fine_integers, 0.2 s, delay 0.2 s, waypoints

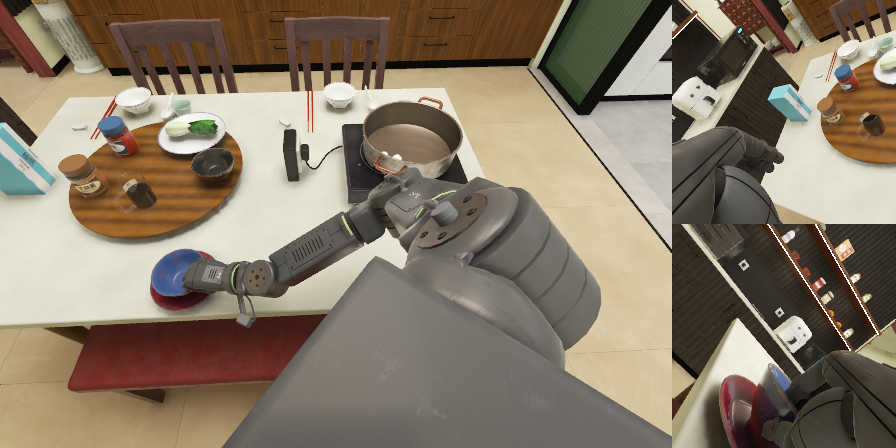R 525 -114 44, 56 16 -81, 68 47 56, 0, tips 17 36 103, 18 47 105, 5 40 103, -10 39 100, -22 41 91. L 570 -11 445, 0 0 -100, -100 0 0, 81, tips 13 10 103, 18 -89 104, 3 -90 105, -11 -90 102, -24 -88 86. Camera 99 -60 687, 36 -47 -81, -80 -60 0
52523,-11423,4401,12977,23042,6054,0,1669,3593,10271,1790,4663,10499,499,3962,10315,-997,3922,9989,-2215,4147,9081,57007,-1064,44526,22215,-22203,-48,8060,1266,1031,10331,1773,-8901,10426,334,-8950,10525,-1054,-9011,10209,-2366,-8788,8574

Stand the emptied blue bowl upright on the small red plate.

52502,-11433,4243,12965,23022,6062,0,1219,7012,7861,1463,1982,8810,402,3199,9804,-922,3520,9762,-2031,3975,9007,56968,-1088,44502,22213,-22211,-28,8060,1266,1031,10331,1773,-8901,10427,334,-8950,10525,-1054,-9011,10210,-2366,-8788,8574
